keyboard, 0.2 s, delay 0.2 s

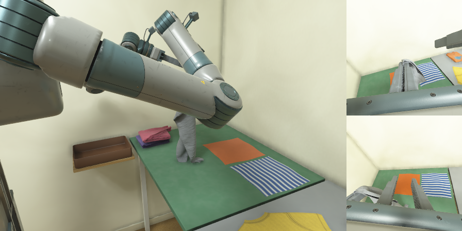R 135 121 955, 59 59 56, 42 37 -83, 39. L 49 136 1072, 89 42 18, 21 -1 -98, 3. Base. Camera 1414, -1 33 94, 100 3 0

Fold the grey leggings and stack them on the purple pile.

R> a6 r3 s12 q1 l2 L> d2 s1 l1 x3
